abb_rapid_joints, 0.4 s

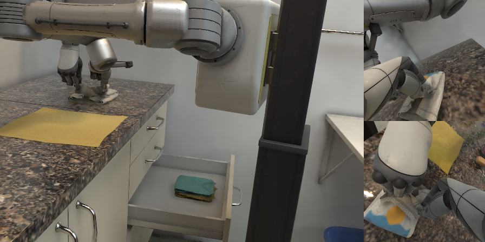R joints 73 37 -60 97 84 -93 -30, 636 -101 460, 11 -51 -86, -18 84 -52, 0, tips 16 38 135, 18 56 136, 7 48 67, -11 46 60. L joints 82 39 -81 114 -151 41 -105, 546 -124 464, 21 -38 -90, -61 67 -42, 0, tips 17 -39 135, 18 -56 136, 7 -48 68, -11 -46 60. Torso joints 668. Base. Camera -152 1000 742, 31 -91 -28, -93 -35 8
T_ROB_R: MoveAbsJ [72.8,37.3,-60.5,97.1,84.2,-93.1,-30.4], vmax, fine, tool0;
T_ROB_R: g_MoveTo 0.0;
T_ROB_R: Set_thumb [16.4,38.2,135.3];
T_ROB_R: Set_index [17.9,55.7,135.7];
T_ROB_R: Set_middle [6.8,48.4,67.5];
T_ROB_R: Set_ring [-10.9,46.2,60.1];
T_ROB_L: MoveAbsJ [82.3,39.0,-80.8,113.9,-151.4,40.7,-104.7], vmax, fine, tool0;
T_ROB_L: g_MoveTo 0.0;
T_ROB_L: Set_thumb [16.6,-39.5,134.9];
T_ROB_L: Set_index [17.8,-56.2,135.8];
T_ROB_L: Set_middle [6.7,-48.3,67.8];
T_ROB_L: Set_ring [-10.8,-46.3,59.9];
Set_torso [667.6];
Set_base [0.0,0.0,0.0];

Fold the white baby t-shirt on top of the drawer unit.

T_ROB_R: MoveAbsJ [72.5,36.5,-61.8,96.7,82.7,-93.1,-30.1], vmax, fine, tool0;
T_ROB_R: Set_thumb [20.5,68.4,123.1];
T_ROB_R: Set_index [23.9,28.5,122.7];
T_ROB_R: Set_middle [6.8,48.1,68.2];
T_ROB_R: Set_ring [-10.9,45.4,60.6];
T_ROB_L: MoveAbsJ [79.2,39.1,-79.9,114.4,-155.2,40.3,-104.0], vmax, fine, tool0;
T_ROB_L: Set_thumb [19.6,-67.5,122.9];
T_ROB_L: Set_index [22.7,-28.3,122.1];
T_ROB_L: Set_middle [6.7,-48.1,67.6];
T_ROB_L: Set_ring [-10.8,-45.5,60.5];
Set_base [0.0,-0.1,0.0];
